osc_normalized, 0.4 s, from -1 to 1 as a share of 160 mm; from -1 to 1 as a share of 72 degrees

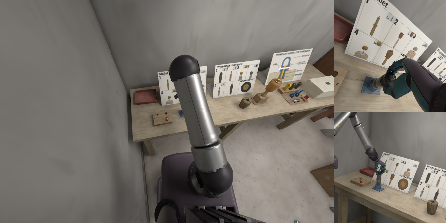R 596 8 158, -1 0 -100, 100 -8 -1, 34, tips 14 21 124, 24 69 125, 6 69 125, -10 43 56, -22 42 51. Camera 13 154 945, 53 0 -85, 1 -100 0

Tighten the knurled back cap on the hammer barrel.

[0.002, -0.006, -0.002, -0.004, -0.003, -0.634, 0.61, 0.009, -0.005, -0.002, 0.000, 0.000, 0.000, 0.000, 0.000, 0.000, 0.000, 0.000, 0.000, 0.000, 0.000, 0.000]
